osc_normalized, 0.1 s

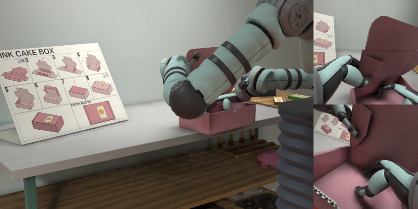R 453 99 16, 1 51 -86, 99 14 9, 41, tips 15 15 104, 18 69 105, 4 68 104. L 492 169 120, 7 -82 -57, -100 -8 0, 7, tips 10 -32 103, 18 -51 105, 3 -52 105. Base. Camera -718 1144 385, 81 -56 -20, -57 -82 -2

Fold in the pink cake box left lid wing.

[0.000, 0.000, 0.000, 0.000, 0.000, 0.000, -0.15, 0.000, 0.000, 0.000, 0.000, 0.000, 0.000, 0.000, 0.000, 0.000, -0.013, 0.027, 0.005, 0.000, 0.000, 0.000, 0.77, -0.002, 0.011, -0.001, 0.000, -0.007, -0.002, 0.000, -0.007, -0.002, 0.000, 0.000, 0.000]
